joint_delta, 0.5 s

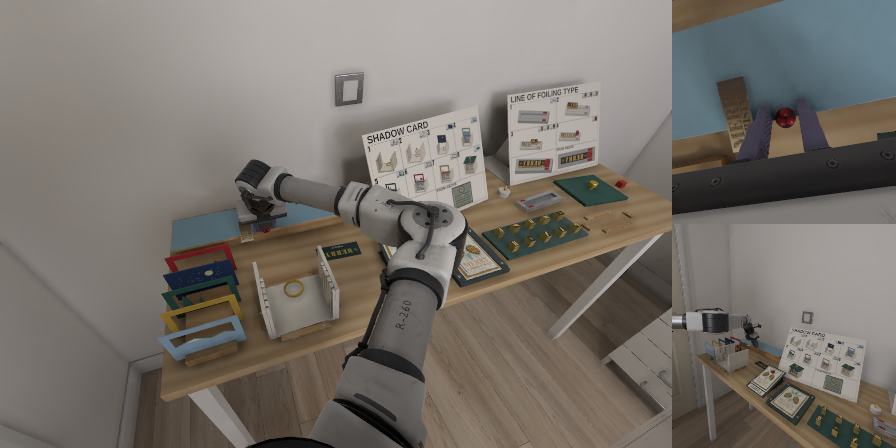R joints 54 92 -96 93 -106 66 47, 875 -79 75, 41 -2 -91, -6 -100 0, 29. Torso joints 648. Camera 247 -31 626, 69 -28 -67, -37 -93 0

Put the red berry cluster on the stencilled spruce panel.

R504511511505512509497487
